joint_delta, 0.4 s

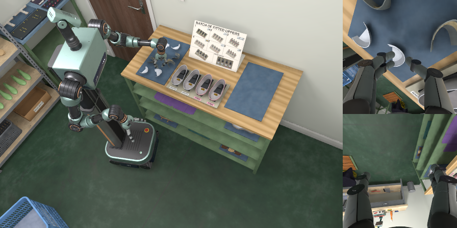R joints -21 10 140 7 -97 -66, 358 -248 203, 37 -1 -93, 26 96 10, 126, tips 0 -75 146, 12 74 147, -12 74 147. L joints -3 31 96 36 -104 -157, 347 387 77, -22 -9 -97, 92 32 -24, 22, tips 0 20 146, 12 -19 147, -12 -19 147. Torso joints 910. Base. Camera 925 -917 1726, -21 46 -86, 97 19 -14

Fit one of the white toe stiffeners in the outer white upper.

R497480506483496484500 L496508499510507499501t500500500i500500500m500500500 B507485501
